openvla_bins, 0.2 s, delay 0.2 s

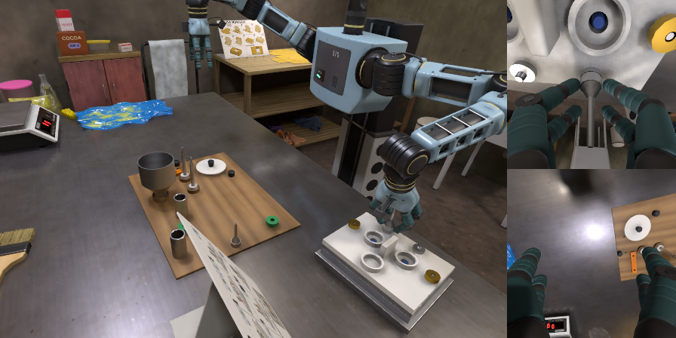R -182 -372 1047, -4 85 53, 34 51 -79, 112, tips 19 -66 131, 19 66 131, -19 66 131, -19 -66 131. L 342 122 747, 22 68 70, -68 -41 61, 25, tips 18 20 131, 19 -20 131, -19 -20 131, -19 20 131. Base. Camera 578, 4 -85 -53

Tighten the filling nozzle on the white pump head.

128 128 128 128 128 128 255 128 128 128 128 128 128 128 128 128 128 128 128 128 128 128 128 128 128 49 128 131 127 128 125 127 128 131 128 128 125 128 128 128 128
